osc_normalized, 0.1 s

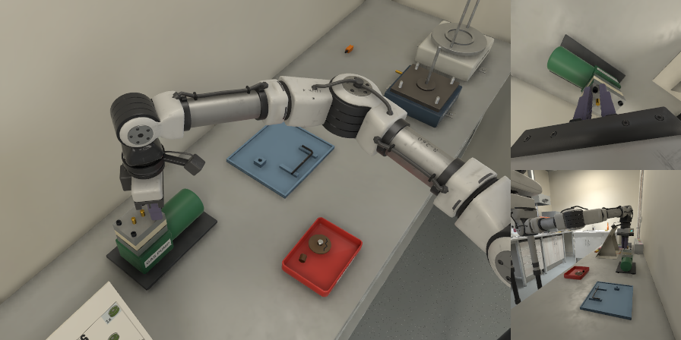R 817 190 148, -1 0 -100, -68 74 0, 15. Base. Camera 379 533 866, 36 -55 -75, -82 -57 3

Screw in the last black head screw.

[0.000, 0.000, 0.000, 0.000, 0.000, 0.000, 1.00, 0.000, 0.000, 0.000]
